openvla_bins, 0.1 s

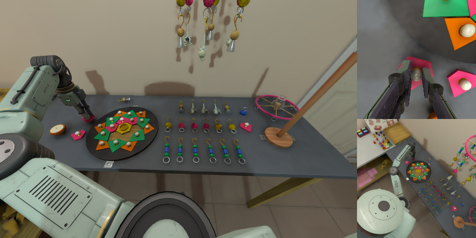R -472 -21 610, 0 71 71, 27 68 -68, 16. Base. Head -13 45. Camera 463, 0 -71 -70

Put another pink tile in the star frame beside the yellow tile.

133 125 123 128 118 118 0 128 128 128 128 128
